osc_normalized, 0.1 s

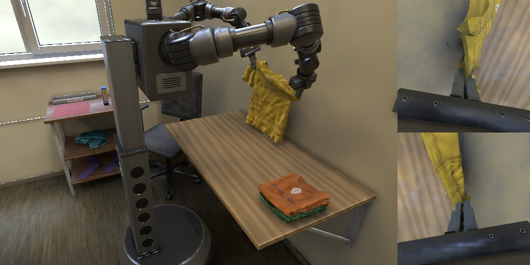R 682 -189 331, 31 40 -86, 95 -13 28, 4. L 667 154 401, 30 -24 -92, -95 -8 -29, 3. Base. Camera -239 -1057 723, 36 81 -45, 91 -41 -1

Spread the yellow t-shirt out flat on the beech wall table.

[-0.046, 0.002, -0.051, -0.013, 0.005, 0.000, 0.90, -0.047, 0.000, -0.052, 0.016, -0.004, 0.001, 1.00, 0.000, 0.000, 0.000]
